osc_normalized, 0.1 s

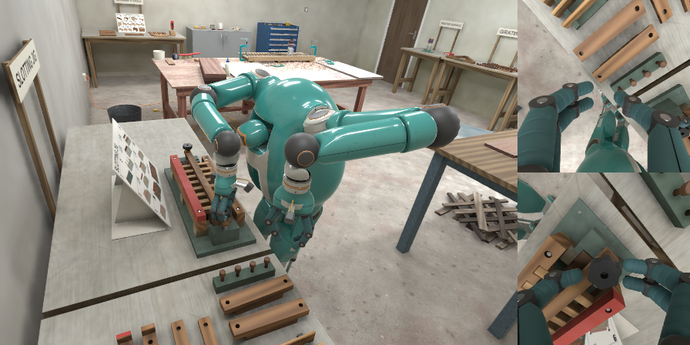R 329 226 124, 0 0 -100, 67 75 0, 46, tips 0 -33 132, 12 30 131, -12 30 131. L 259 469 213, 0 0 -100, 76 -65 0, 25, tips 0 22 146, 12 -21 147, -12 -21 146. Base. Camera 594 937 721, -40 -77 -51, -91 42 8

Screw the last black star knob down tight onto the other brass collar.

[0.000, 0.000, -0.005, 0.007, 0.000, 0.117, 0.36, 0.000, 0.013, 0.001, 0.000, -0.021, -0.004, 0.000, -0.020, -0.004, 0.000, 0.000, 0.000, 0.000, 0.000, 0.000, 0.60, 0.000, 0.000, 0.000, 0.000, 0.000, 0.000, 0.000, 0.000, 0.000, 0.000, 0.000, 0.000]
